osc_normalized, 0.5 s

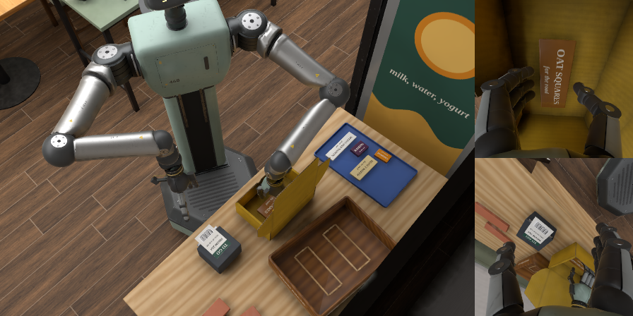R 446 -121 201, 29 9 -95, -93 27 -26, 126, tips 0 -75 145, 23 74 147, 0 74 147, -23 74 147. L 459 194 42, 0 -1 -100, 88 48 -1, 64, tips 0 42 145, 23 -39 147, 0 -40 147, -23 -39 147. Base. Camera 1194 -83 1646, -51 10 -85, 28 96 -5

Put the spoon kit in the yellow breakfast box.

[0.000, 0.000, 0.000, 0.000, 0.000, 0.000, -1.00, 0.000, 0.000, 0.000, 0.000, 0.000, 0.000, 0.000, 0.000, 0.000, 0.000, 0.000, 0.000, -0.191, 0.247, 0.515, 0.024, -0.186, -0.002, 0.11, 0.000, -0.024, 0.000, 0.000, 0.021, 0.000, 0.000, 0.025, 0.000, 0.000, 0.021, 0.000, 0.000, 0.000, 0.000]
